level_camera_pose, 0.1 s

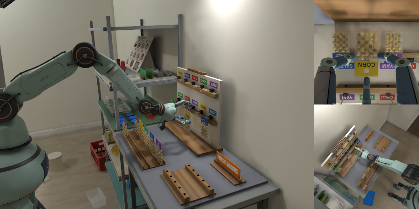R 137 452 1156, 86 37 34, -14 -46 87, 74, tips 0 -38 147, 32 19 147, -51 30 147. Base. Camera 636, -1 31 95, 100 4 0
R534613539586537534486454587074t500500500i500500500m500500500 B500500500

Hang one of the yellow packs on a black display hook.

R536613540586537534486454587059t500505499i495494498
